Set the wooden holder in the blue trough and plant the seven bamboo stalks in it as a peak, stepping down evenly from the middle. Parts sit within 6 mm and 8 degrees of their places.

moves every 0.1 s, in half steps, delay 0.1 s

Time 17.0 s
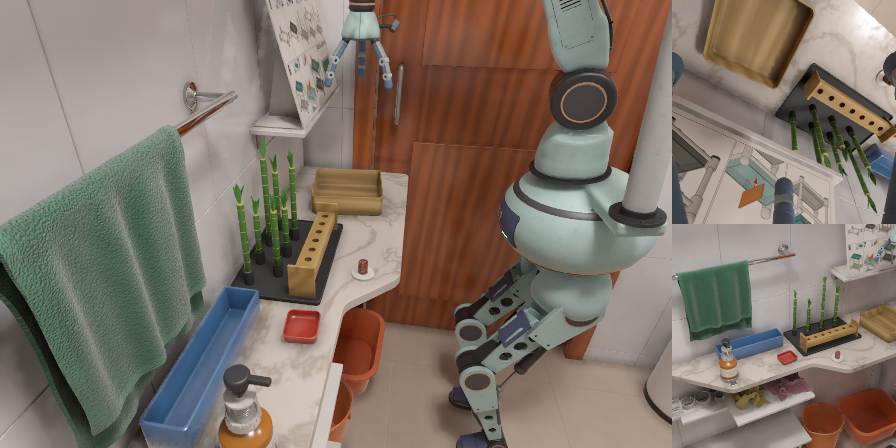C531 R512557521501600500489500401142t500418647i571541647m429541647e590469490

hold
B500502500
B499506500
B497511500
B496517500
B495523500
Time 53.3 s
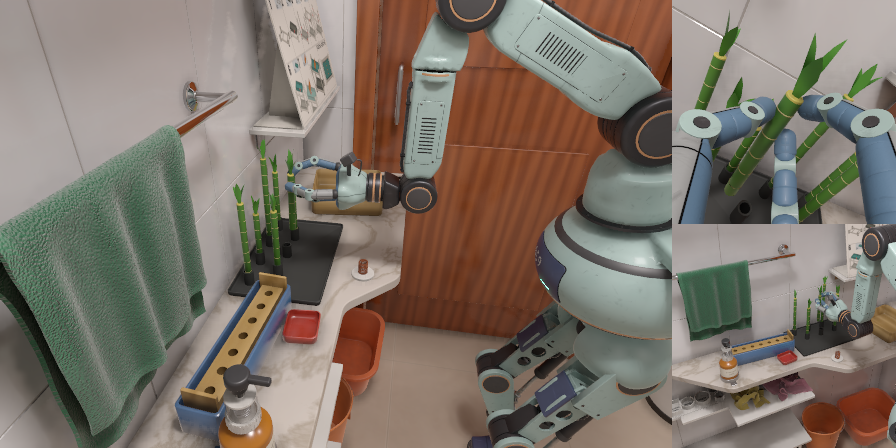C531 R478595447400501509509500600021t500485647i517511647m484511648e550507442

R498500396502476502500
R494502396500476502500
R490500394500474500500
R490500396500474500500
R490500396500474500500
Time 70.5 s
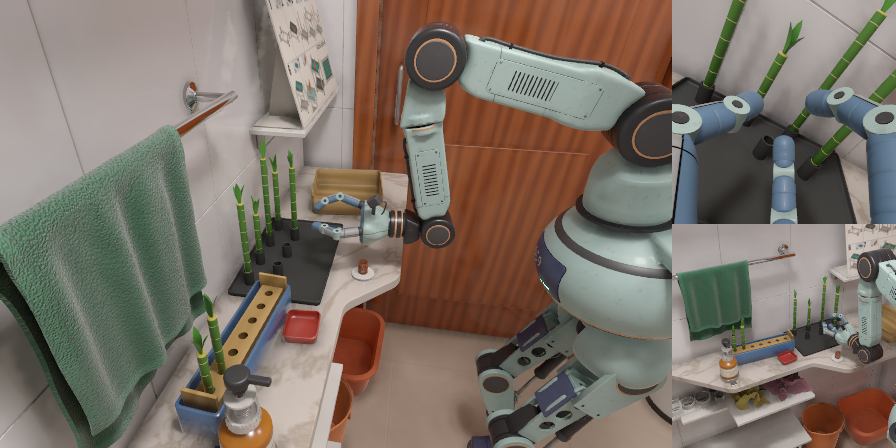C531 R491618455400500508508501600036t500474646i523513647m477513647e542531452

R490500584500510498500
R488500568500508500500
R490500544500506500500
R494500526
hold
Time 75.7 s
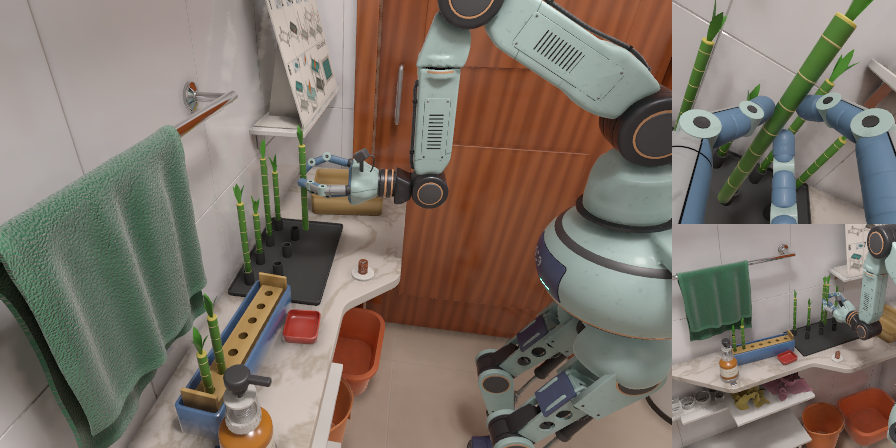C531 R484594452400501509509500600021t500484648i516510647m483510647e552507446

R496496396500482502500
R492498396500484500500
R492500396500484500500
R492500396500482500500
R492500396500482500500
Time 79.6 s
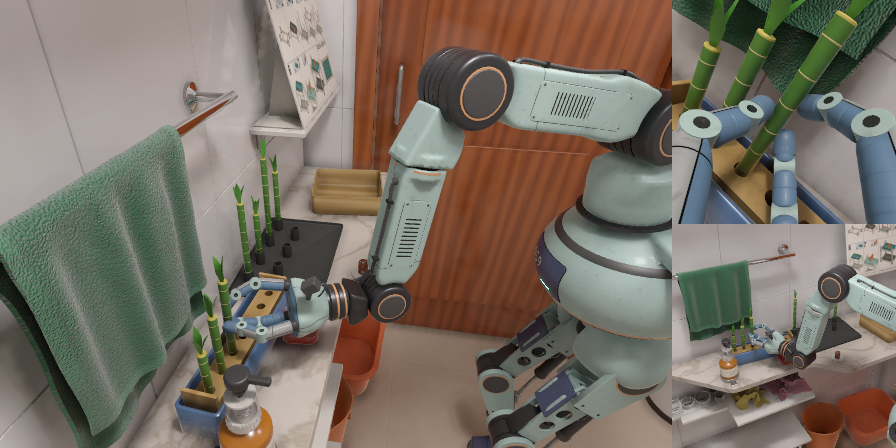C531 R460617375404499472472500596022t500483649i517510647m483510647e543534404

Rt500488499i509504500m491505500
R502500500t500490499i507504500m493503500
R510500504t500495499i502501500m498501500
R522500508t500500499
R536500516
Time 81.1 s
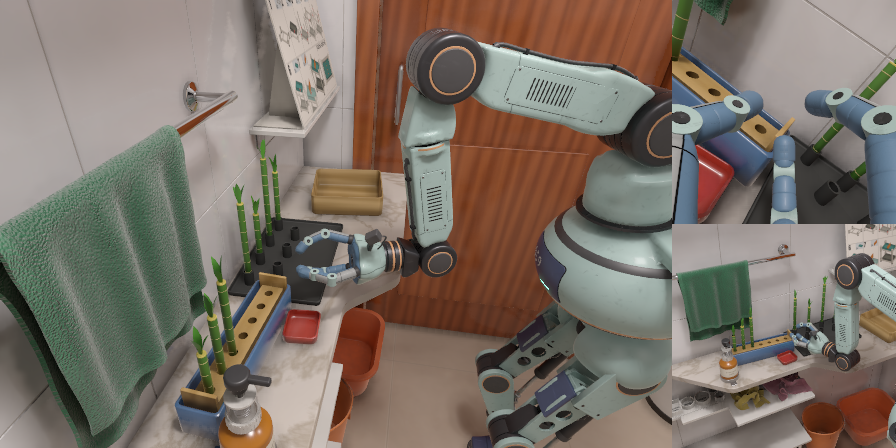C531 R485618414402499482482500598036t500474647i523513647m478513647e540531425

R486500604500518500500
R480500602500518500500
R476500604500520500500
R474500602500520498500
R474500600500520498500
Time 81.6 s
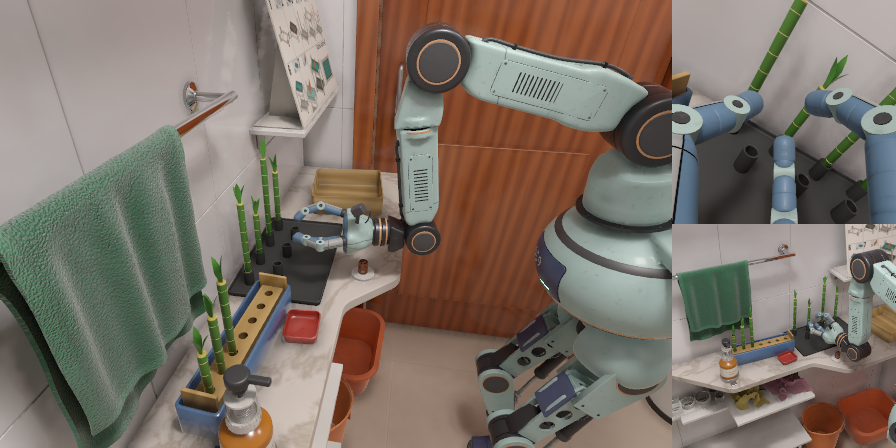C531 R480618443400499499499500600036t500474647i523513647m478513647e541531442

R474498598500520500500
R478498592500518500500
R482500574500514498500
R488500552500510498500
R492500532500508500500
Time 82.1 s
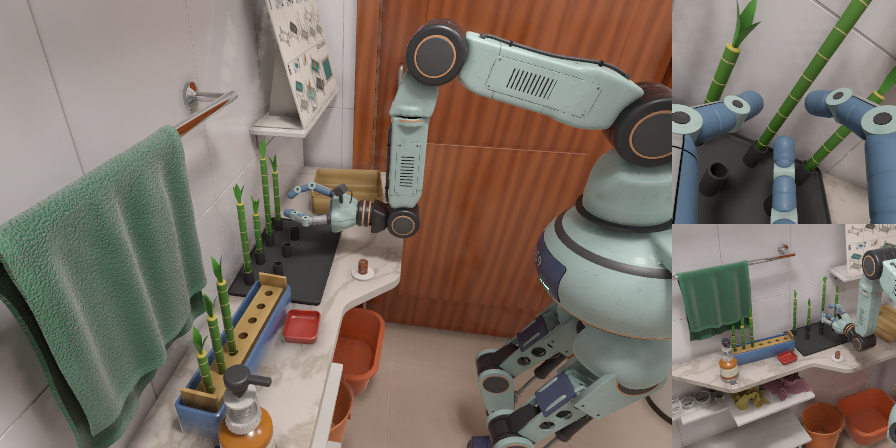C531 R474618467401500514514500599036t500474647i523513647m478513647e543530454

R496500518
R498500508
hold
hold
hold
R486500502
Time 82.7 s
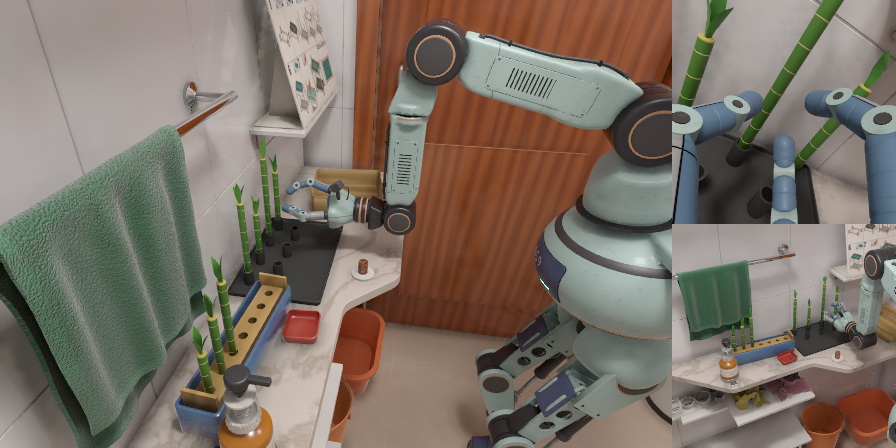C531 R473618471401500517517500599036t500474647i523513647m478513647e544531456

R472500504500502498500
R464500506
R460500506
R462500506
R468498506
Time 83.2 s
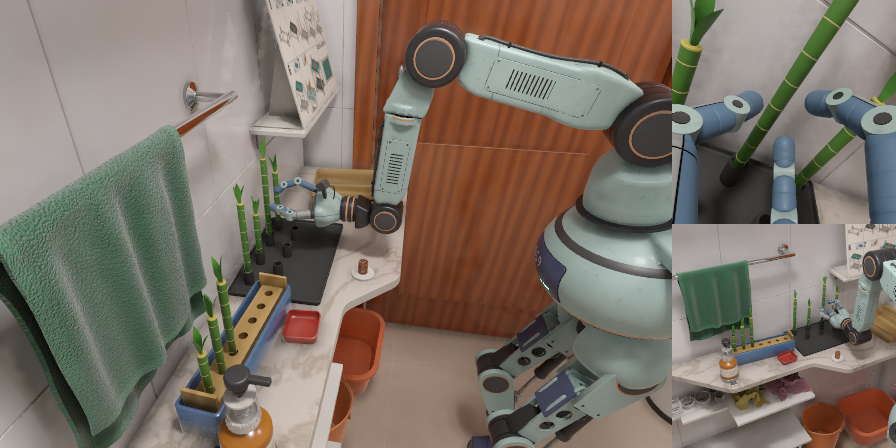C531 R465618472402501518518499598036t500474647i523513647m478513647e543531455

R476498504
R484500502
hold
hold
hold
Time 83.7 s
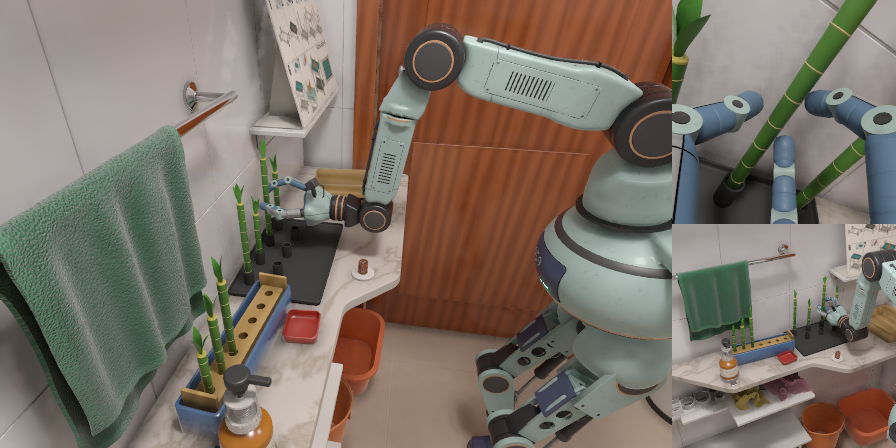C531 R460618473402501518518500598036t500474647i523513647m478513647e543532454

Rt500502501i498499501m502499501
hold
Rt500502501i498499500
Rt500502500i497498499m503498499
Rt500503500i496498499m503498499
Rt500503500m503498499
Rt500503500m503498499
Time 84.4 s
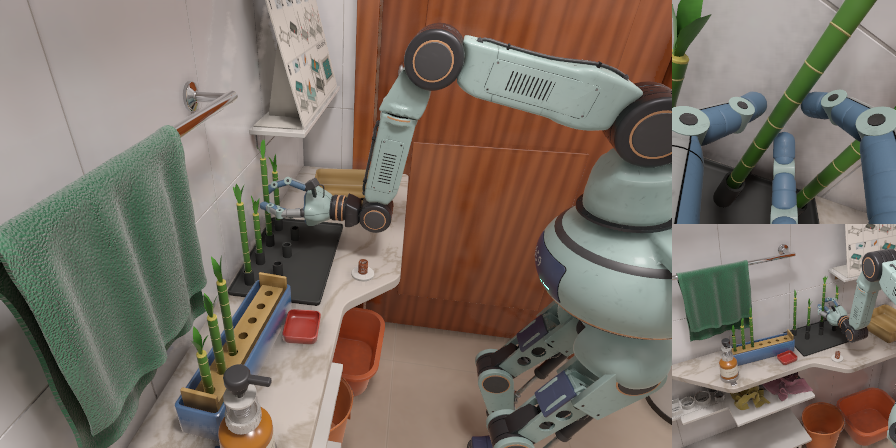C531 R460618473402501518518499598029t500477648i519511647m481511647e543532454

Rt500503500m502499500
Rt500504500i499499500
Rt500504499
Rt500505499
Rt500506498i499499499
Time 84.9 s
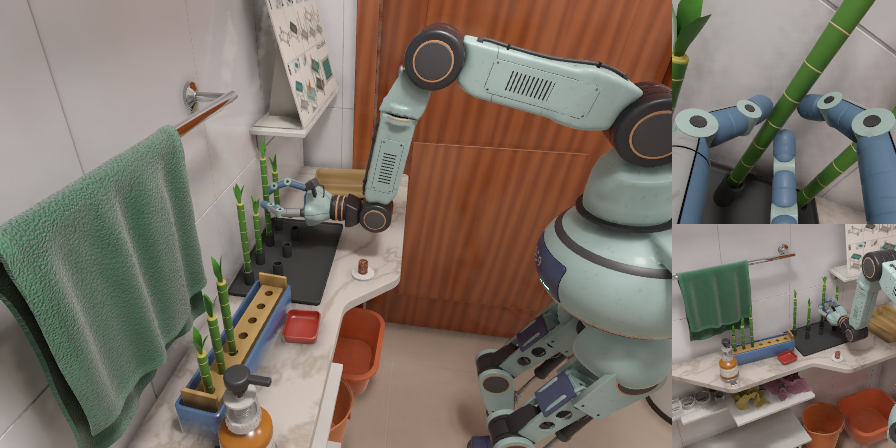C531 R460618473402501518518500598022t500482648i517510647m483510647e543532454

R500498500t500506498m501498499
R500482500t500507497i499498499
R500462500t500507497i499496499m500496499
R500444500i498495499
R500434500m501496499
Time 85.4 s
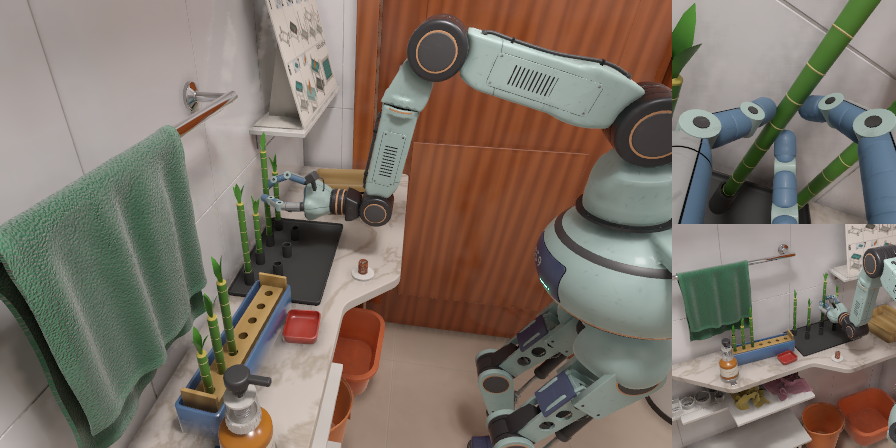C531 R460612473402501518518500598021t500485647i517511647m483511647e544529454

R500428498
R502430494500498500500
R510442478500496500500
R518456460500492500500
R526476436500488500500
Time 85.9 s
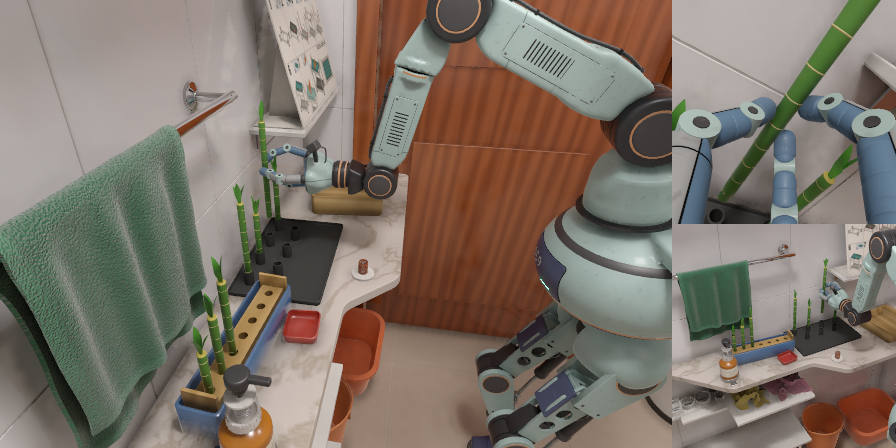C531 R462595469401501516516500599021t500485647i516511647m483511647e550512452

R534492416500486500500
R540500404500484500500
R540500404500484502500
R540498404500484502500
R540500404500482500500
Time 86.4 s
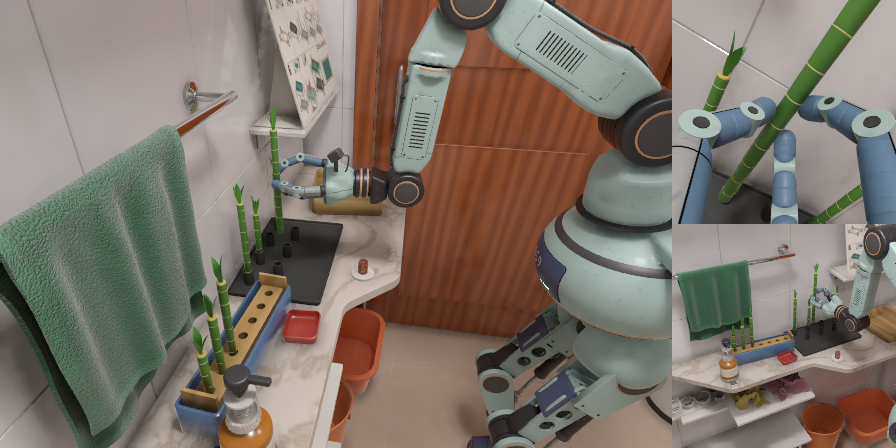C531 R472593446400501503503500600021t500485647i516511647m483511647e551507443

R542500400500482500500
R542500400500482502500
R538500402500482502500
R534502402500482500500
R520506398500484500500
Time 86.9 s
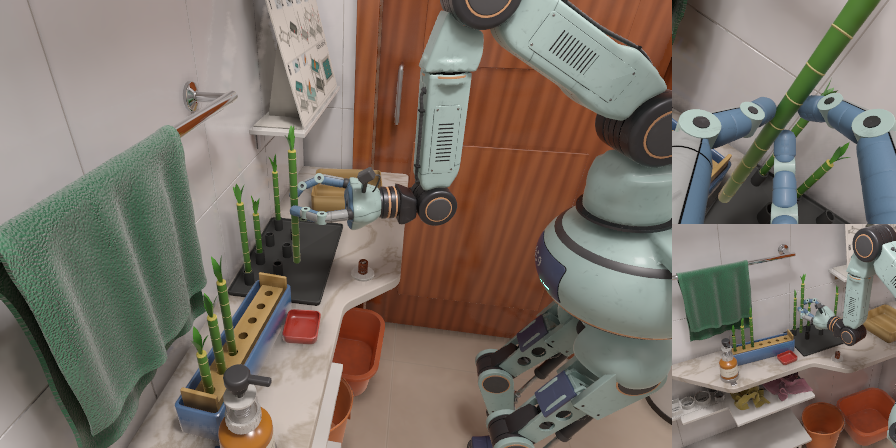C531 R483593419401500487487500599021t500485647i516511647m483511647e551505431

R500508398500484500500
R472514406500486502500
R448518418500488500500
R428520428500492500500
R422520442500494500500
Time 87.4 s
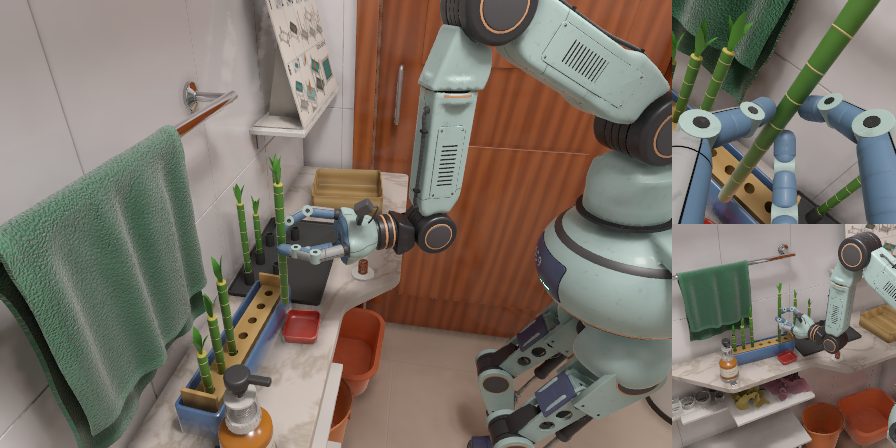C531 R477596393403500475475499597021t500485647i516511647m483511647e550509417

R430518458
R446512470500496498500
R466508482
R482504492
R492502498
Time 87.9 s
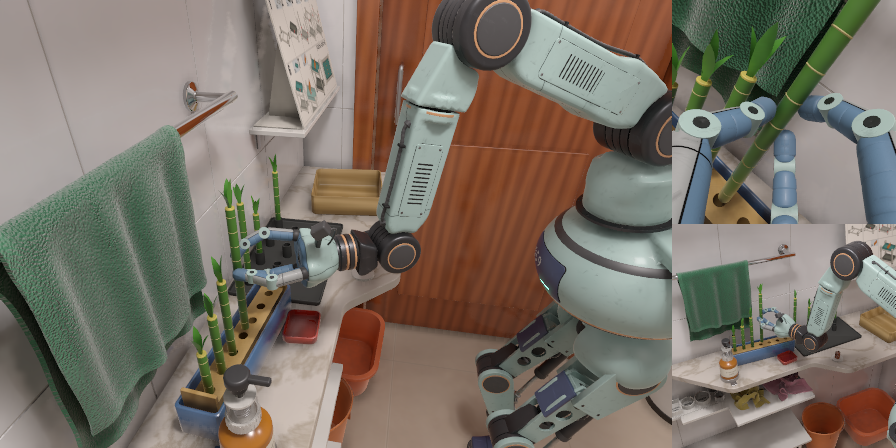C531 R463600384404500472472500596021t500485647i516511647m483511647e547516412

hold
hold
hold
hold
R504498514
R506498530500500502500
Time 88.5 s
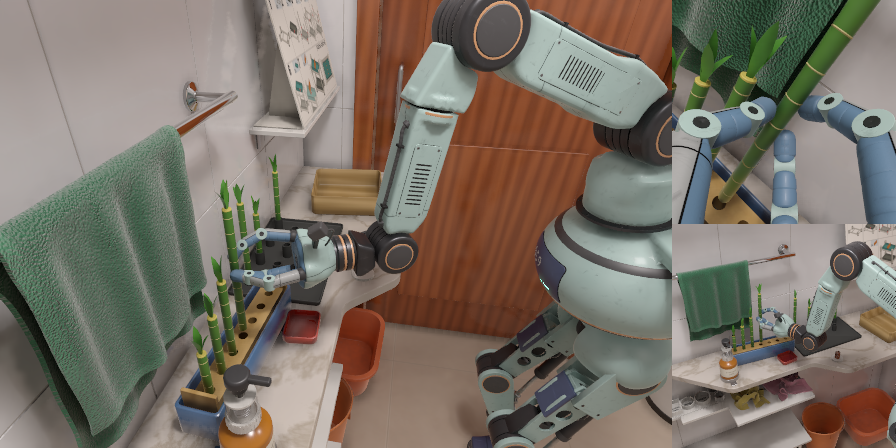C531 R463600384404501472472500596021t500485647i516511647m483511647e547516412

R508500540
R508504540
R506506528
R502508514500502500500
hold
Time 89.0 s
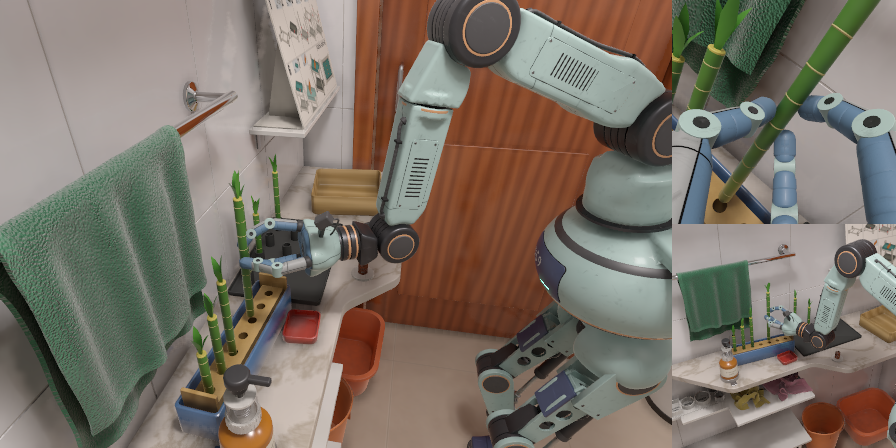C531 R464601393404500472472499596021t500485647i516511647m483511647e546516417

hold
R500500500
hold
R500500502
R504494514
R508490528
R512490538
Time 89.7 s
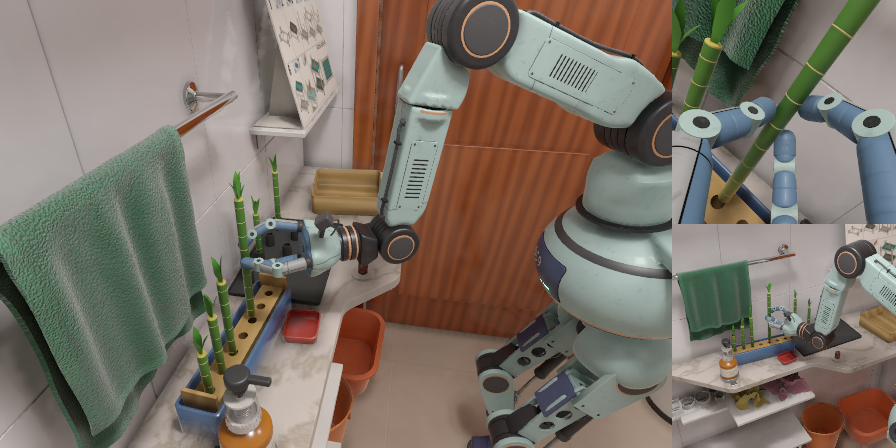C531 R465601394404500472472499596021t500485647i516511647m483511647e546516418

R512494540
R508500526500498500500
R504506514
hold
hold
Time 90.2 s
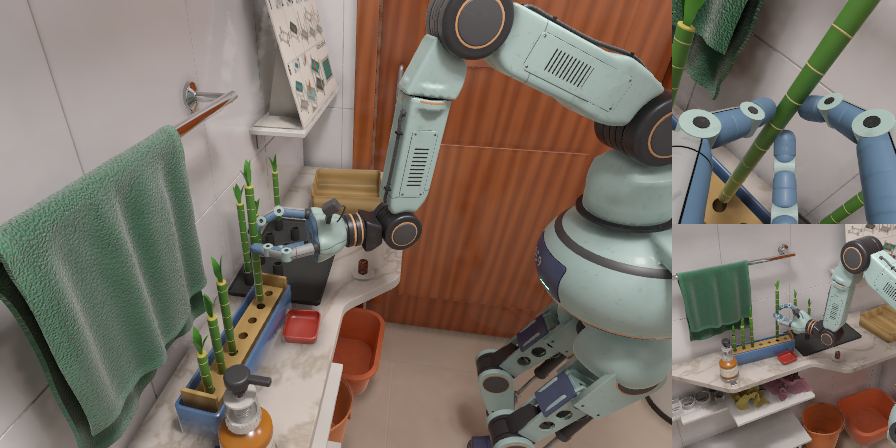C531 R467600402404500472472499596021t500485647i516511647m483511647e546515424

R500500500
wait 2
R500506500
R500514500
R500518500
R500520500
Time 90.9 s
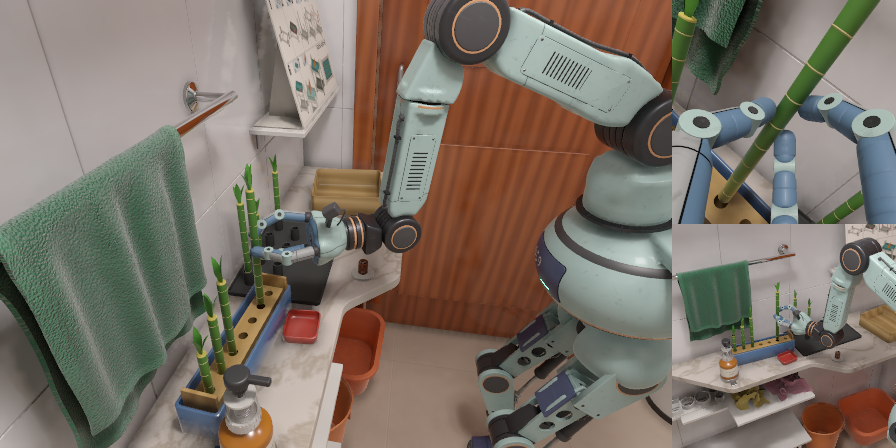C531 R467602402404500472472499596021t500485647i516511647m483511647e545516424

R500528500
R500536500
R500544500
R498544500
R498536500
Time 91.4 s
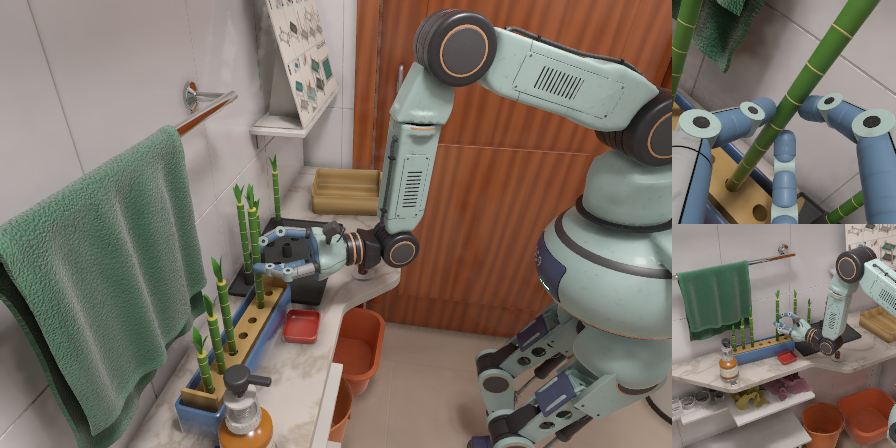C531 R467611402404500472472500596021t500485647i516511647m483511647e542524424

R500524500
R502518500
R500512500
R500506500
hold
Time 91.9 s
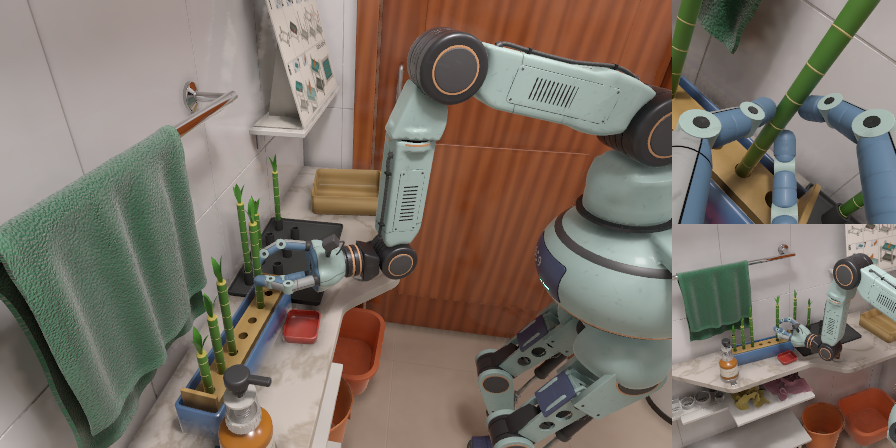C531 R467617402404500472472500596021t500485647i517511647m483511647e540530423

hold
R500486502
R500470502
R500458500
R500454498
R500452500
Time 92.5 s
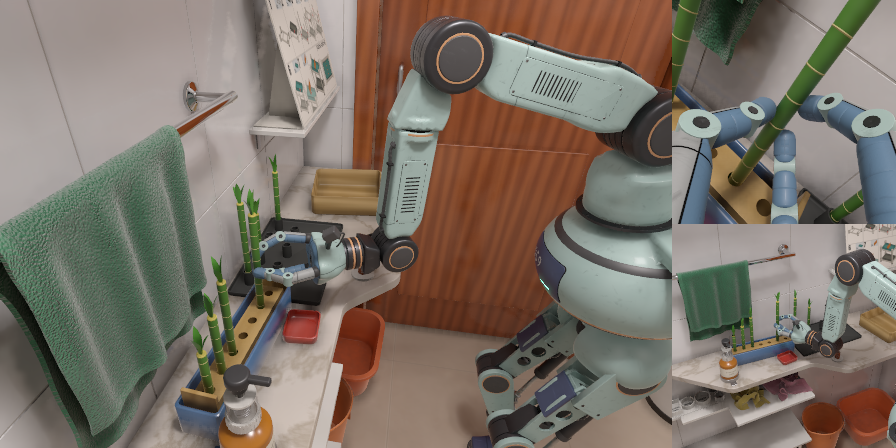C531 R467612402404500472472500596021t500485647i517511647m483511647e542525424

R500452500
R500458498
R498464492
R494480476
R490494460
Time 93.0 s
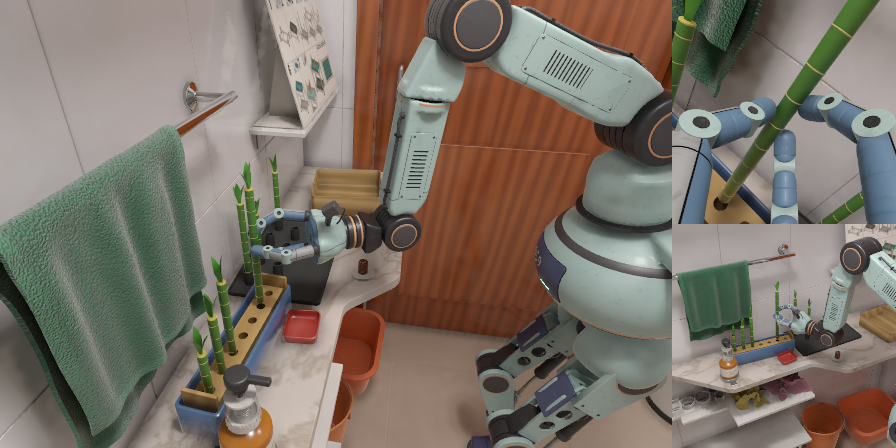C531 R467600401404500472472499596021t500485647i517511647m483511647e546515423

R488504448
R486504444
R486502446
R488502452
R492506466
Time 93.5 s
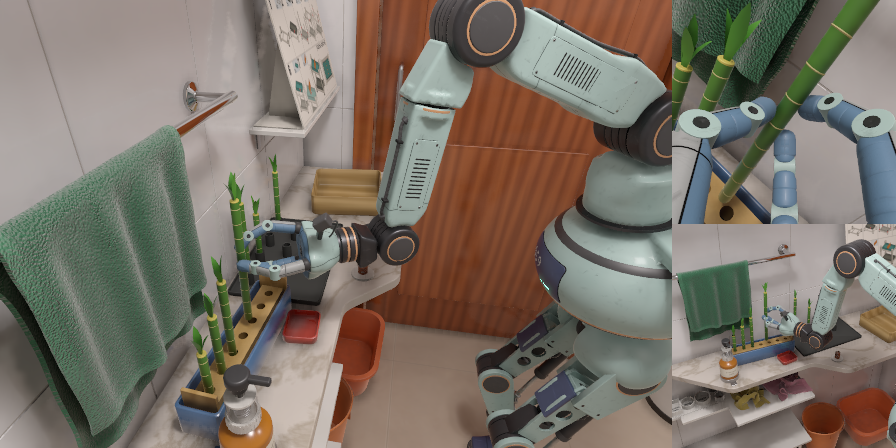C531 R463600388404500472472499596021t500485647i517511647m483511647e547516415

R496508482
R500506494
R500502500
hold
hold
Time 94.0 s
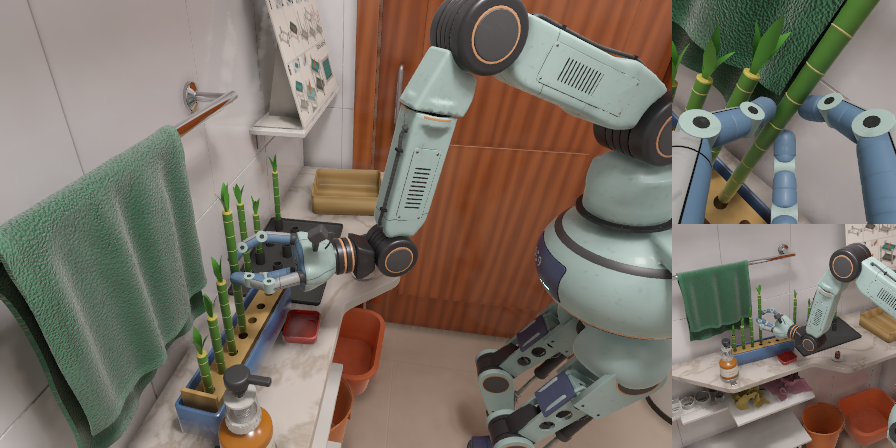C531 R462601383404500472472499596021t500485647i517511647m483511647e547518411

R500508500498500502500
R498516502
R498526502
R500532500
R500542500
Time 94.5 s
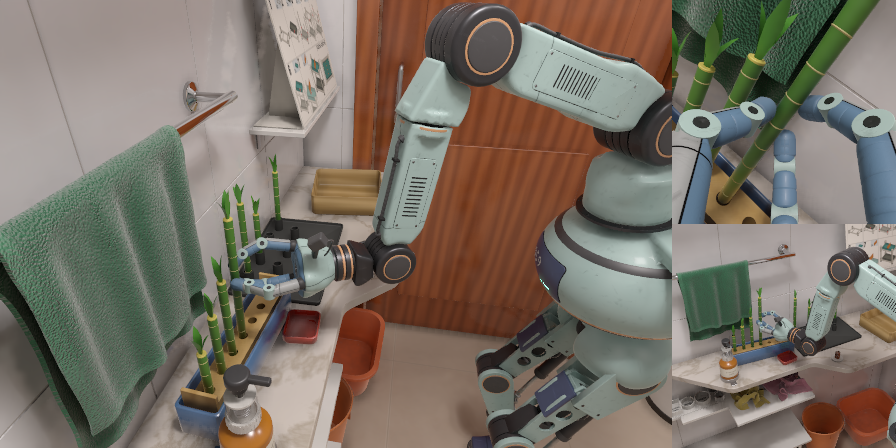C531 R462605384404499472472500596021t500485647i517511647m483511647e545521411

R500548500
R500544500
R500532500
R500522500
R500516500
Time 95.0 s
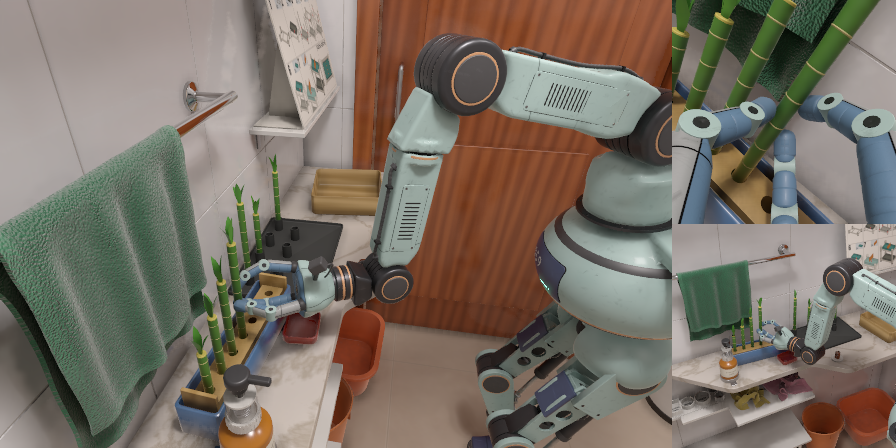C531 R462616384404499472472500596021t500485647i517511647m483511647e542531410

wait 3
Rt500503499i499498500m500498500
Rt500500499i499500500m500499500
Rt500498500i502501500m498501500
Rt500496500i504502500m496502500
Rt500489500i509504500m491504500
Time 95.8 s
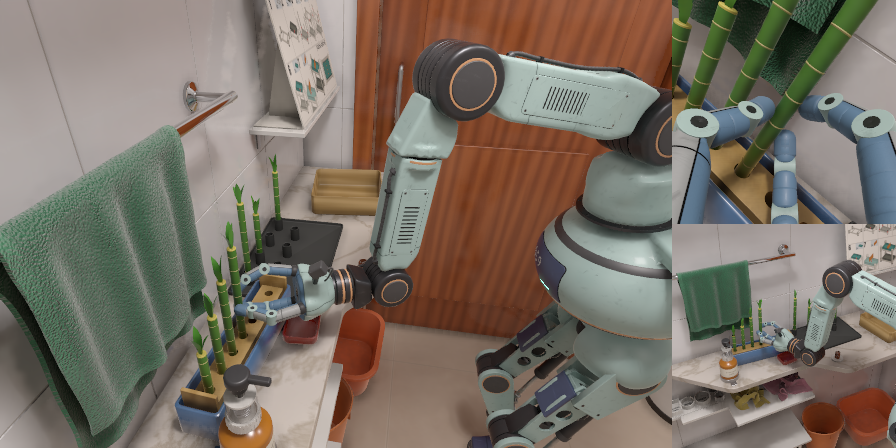C531 R462617384404499472472500596023t500483647i517511647m483511647e542533410

R502502500t500490499i506502499
R510500504t500494499i502500499m498501499
R520500508t500499500m501499500
R534500514t500501500m502499500
R550502524
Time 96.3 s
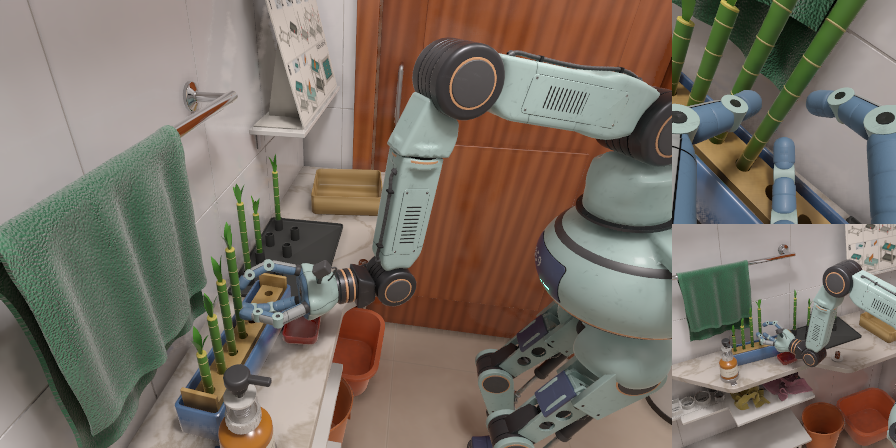C531 R464617384404499472472500596038t500473647i523514647m476514647e542532411

R558502544500502500500
R558502562500504500500
R558502576500506500500
R556502584500508500500
R544504592500510500500
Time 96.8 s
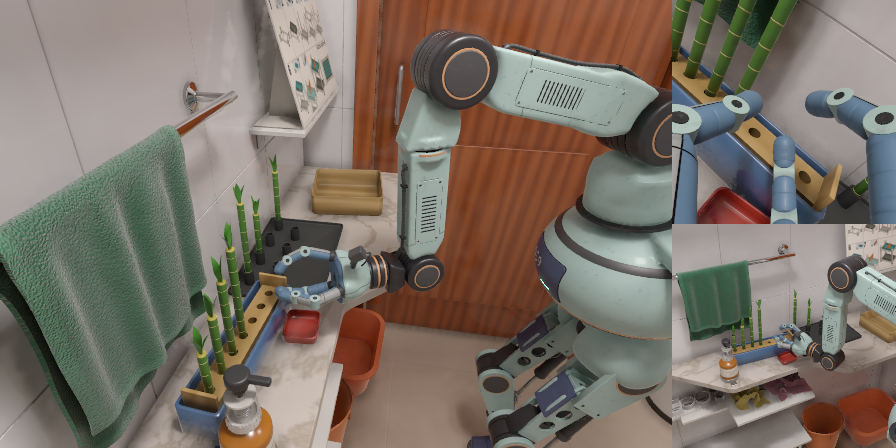C531 R479618398403500474474500597037t500474647i523513647m477513647e541530418

R526506598500514500500
R504508600500520500500
R486506598500524500500
R470506596500526500500
R462506592500528500500
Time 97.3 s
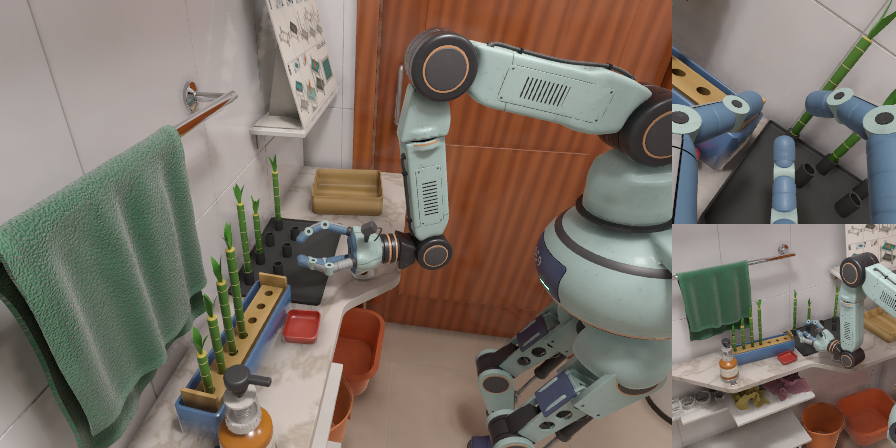C531 R484619424401500489489500599037t500474647i523513647m477513647e540532433

R458506588500528500500
R456506582500526500500
R464504566500522498500
R474504550500518498500
R484502532
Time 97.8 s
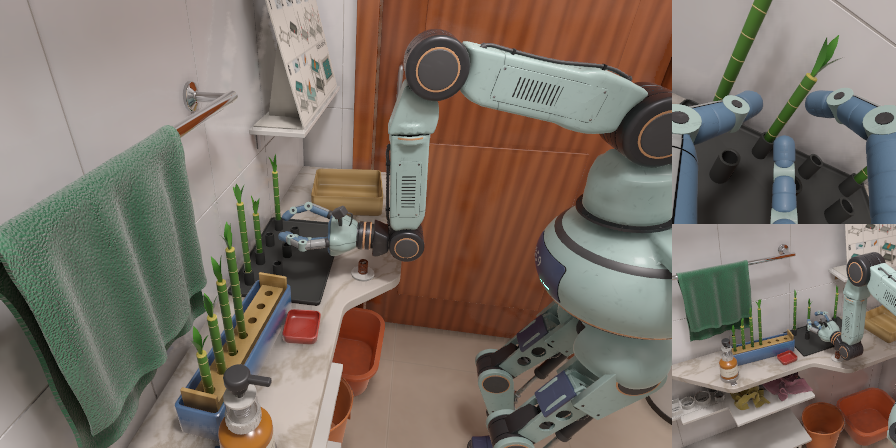C531 R473621447401500512512500599037t500474647i523513647m477513647e540533440

R490502516500506500500
R496500506
hold
hold
hold
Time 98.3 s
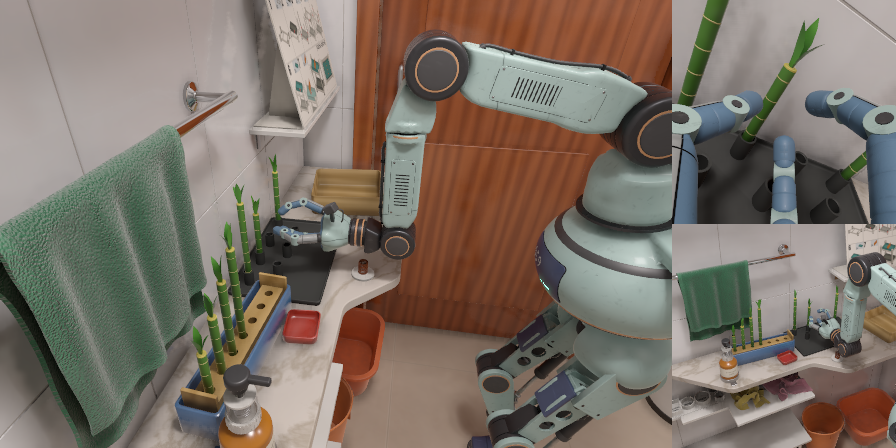C531 R471621452402500517517500598037t500474647i523513647m477513647e540533441

R486500502
R472500504500500498500
R462500506
R460498508
R462500506
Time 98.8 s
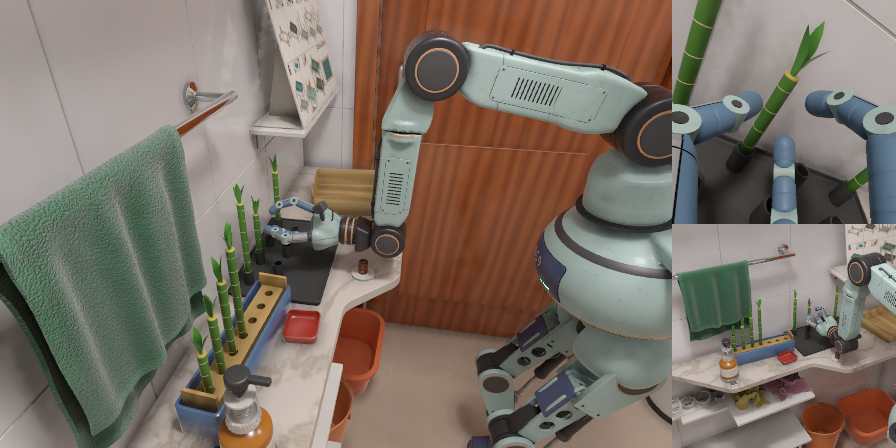C531 R464621453402501517517500598037t500474647i523513647m477513647e540534441

R466500504
R474500504
R484498502
hold
hold
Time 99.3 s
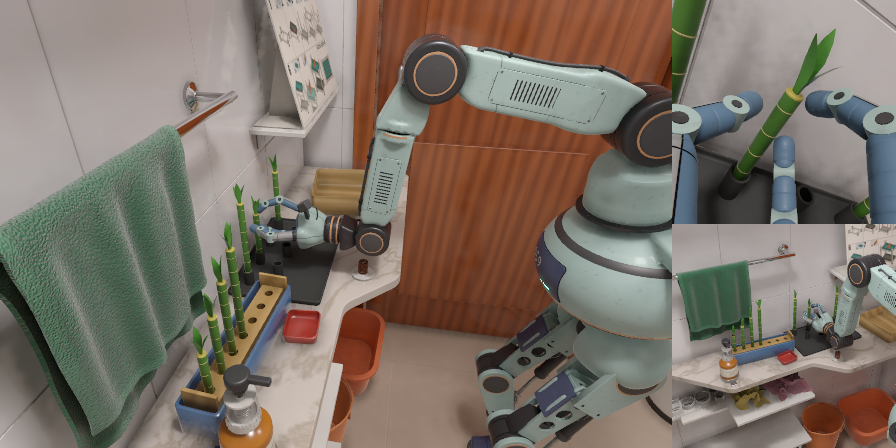C531 R457621454402501517517500598037t500474647i523513647m477513647e539535441

R500500500
hold
Rt500502501i498499501m502499501
hold
Rt500502501
Rt500502501i498498500m503498500
Rt500502500i497498499m503498499
Rt500503500m503498499
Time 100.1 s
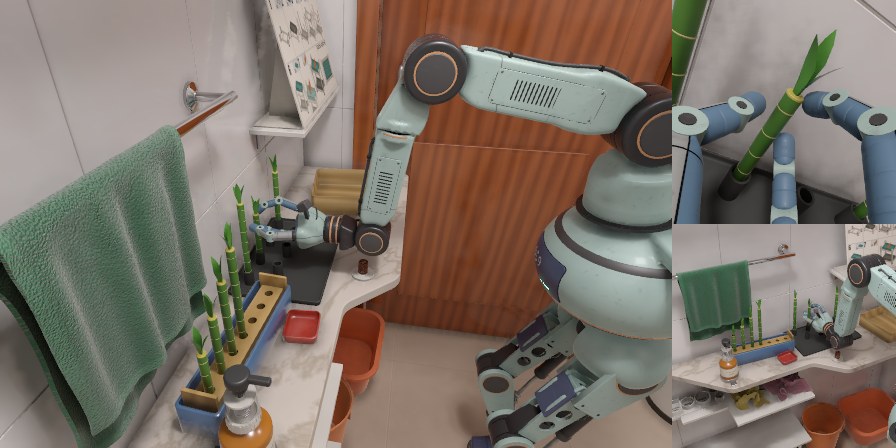C531 R457621454402501517517500598029t500477648i519511647m481511647e539535441

Rt500503500i497498499m503498499
Rt500503500
Rt500504500i498499500
Rt500504499
Rt500505499
Rt500505498
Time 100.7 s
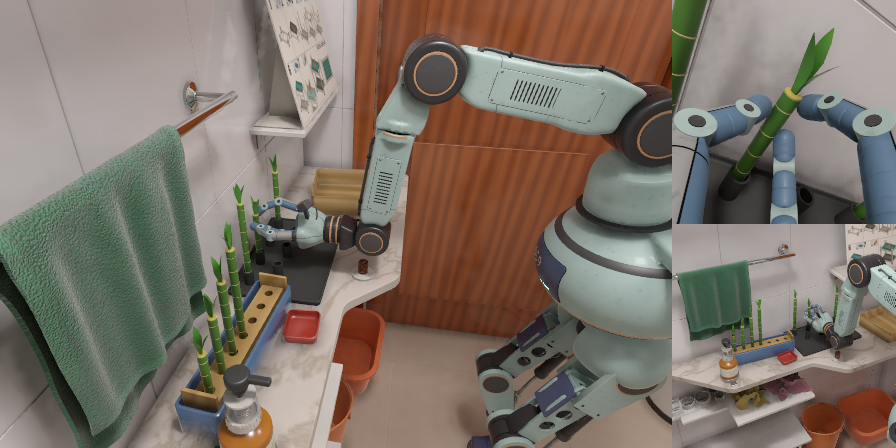C531 R457621454402501517517500598023t500482648i517510647m483510647e539535441

Rt500506498i499499500
R500496500t500506498i499498500m501498500
R500482500i499496499
R500464500t500506498i498495499m501496499
R500446500
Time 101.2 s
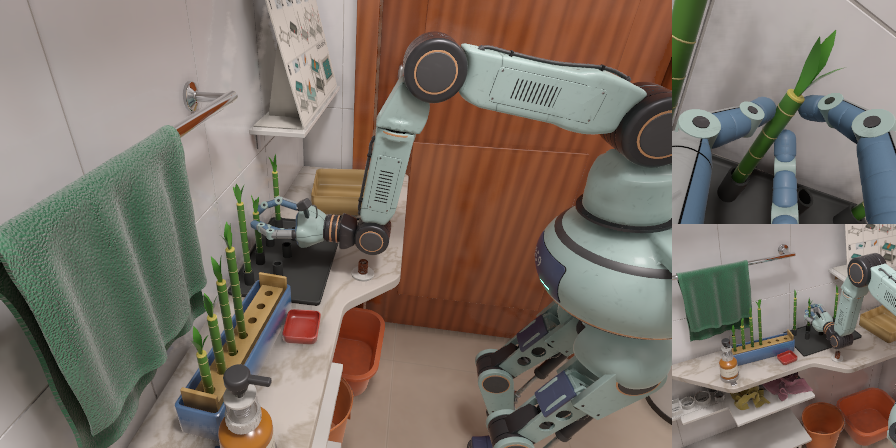C531 R457619454402501517517500598021t500485647i517511647m483511647e540533441

R500434500
R502430500
R506430500
R522442494500502500500
R540456486
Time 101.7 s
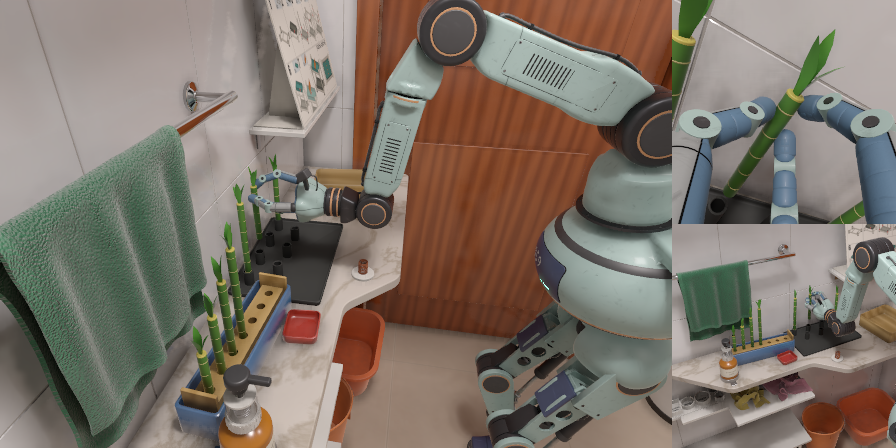C531 R458602454402501517517500598021t500484648i516510647m483510647e545518440

R564476478500504500500
R582492472500506500500
R590500460500510500500
R588500448500516502500
R568502426500524502500
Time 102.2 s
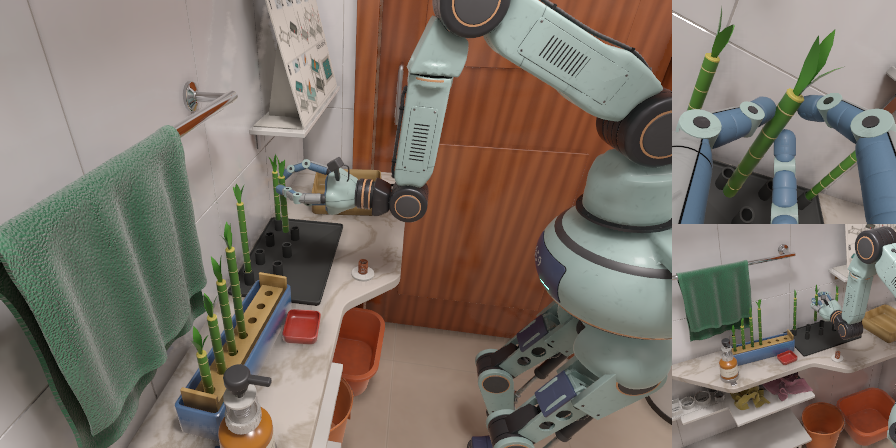C531 R478596446403502524524500597021t500484648i516510647m483510647e549508430

R542502410500530500500
R516502400502534500500
R494502398502536500500
R482502398500538500500
R476502402498538500500
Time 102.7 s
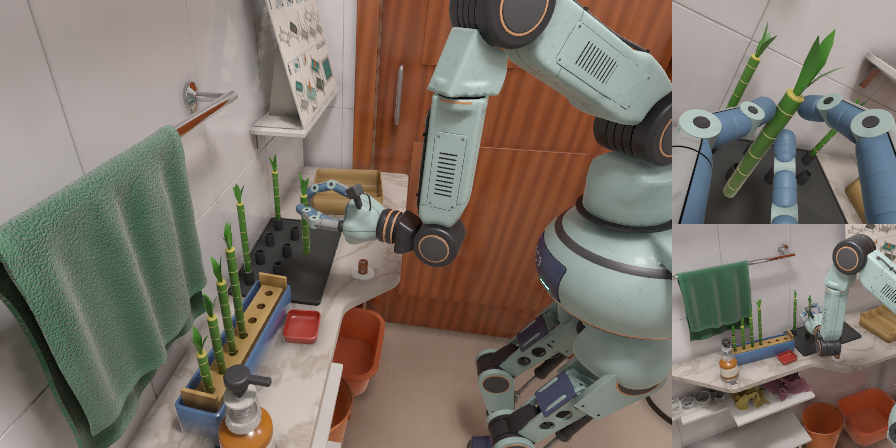C531 R486596425412501547547498588021t500484648i516510647m483510647e552509406

R470506412498536500500
R464510428500534500500
R460516454500530500500
R458520480500526500500
R456524506500520500500
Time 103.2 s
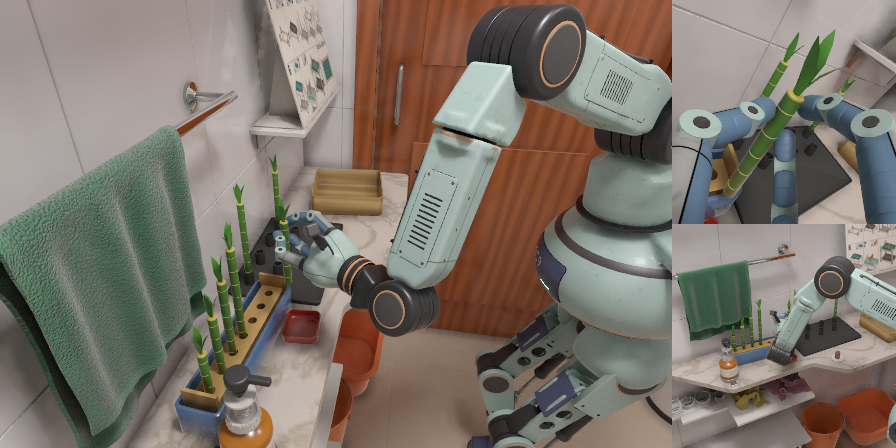C531 R478598405432500573573499568021t500484648i516510647m483510647e554522387

R458524522500512500500
R470518522500506500500
R484510516
R494504506500500500500
R498500502
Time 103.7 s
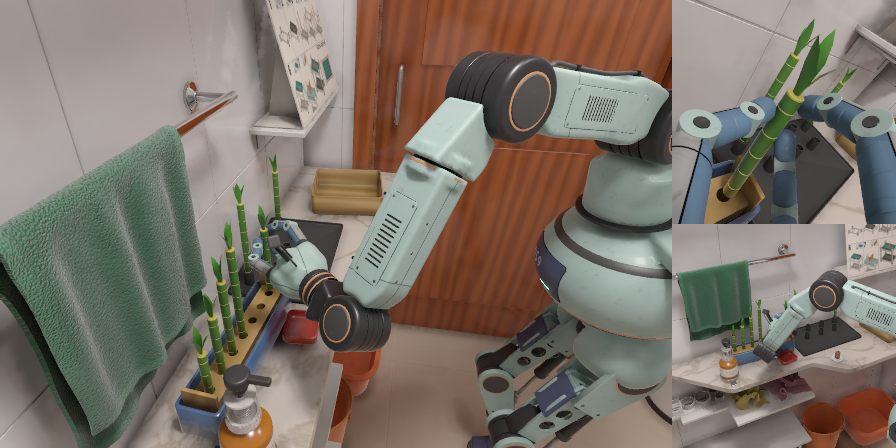C531 R469603409441500581581499559021t500484648i516510647m483510647e550533388

hold
hold
R502504502500500502500
R502510502500500504500
R500516502500500504500
R500520500
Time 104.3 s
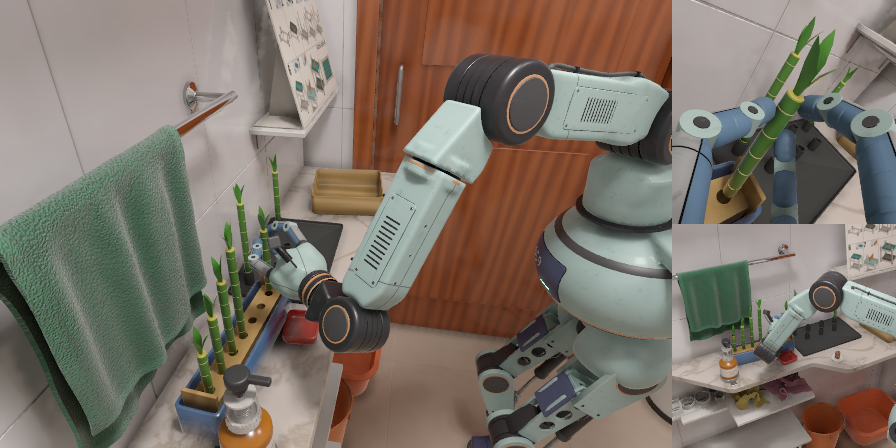C531 R469604409441500581581500559021t500484648i516510647m483510647e549534388

R500528500502500502500
R500536500
R500544500500500500500
R500546500
R500538500
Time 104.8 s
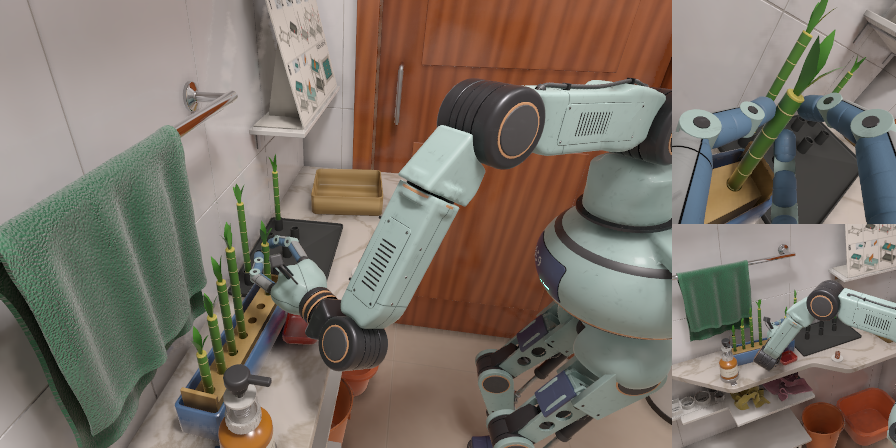C531 R469613409441498581581500559021t500484648i516510647m483510647e548543387

R500528500
R500520500
R500514500
hold
hold
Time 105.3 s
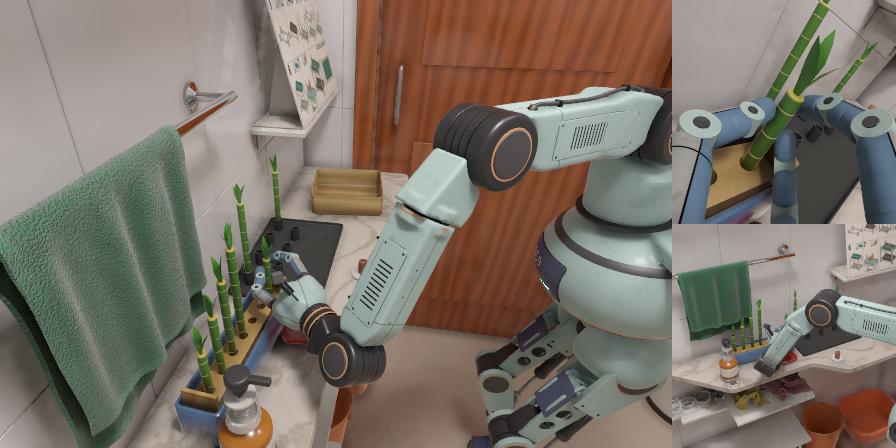C531 R469620409441498581581501559021t500484648i517510647m483510647e548549387

Rt500505498i498497499m500497499
Rt500502500i499499500m500499500
Rt500499500i501501500m499501500
Rt500497500i503502500m497502500
Rt500495499i505502499m495502500
R500500498t500488499i507503499m491504500
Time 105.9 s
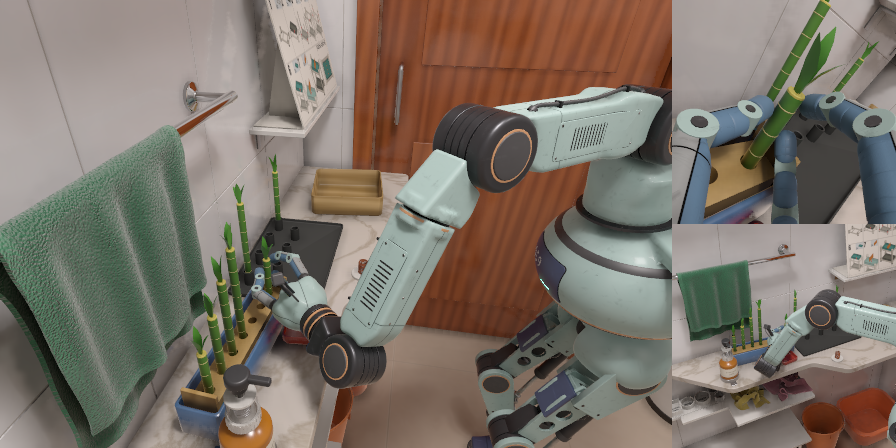C531 R469620409441498581581501559025t500482648i518512648m482512647e548549387

R506500492t500492499i504501499m495502500
R516500482m498500500
R528500476m501499500
R538500476500496500500t500501500i499500500
R546500498500490500500
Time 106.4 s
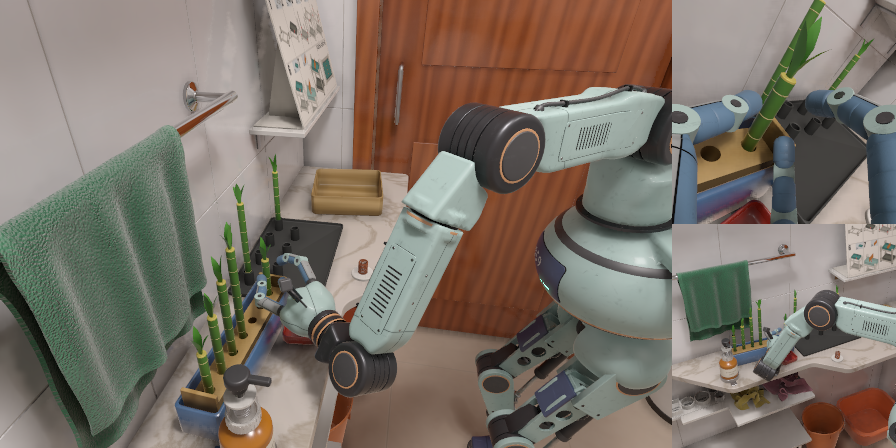C531 R474620405441498580580501560037t500473647i523513646m477513647e549549385

R552500524500486500500
R540498542500480500500
R524496546500472500500
R508496548500468500500
R496496546500466500500
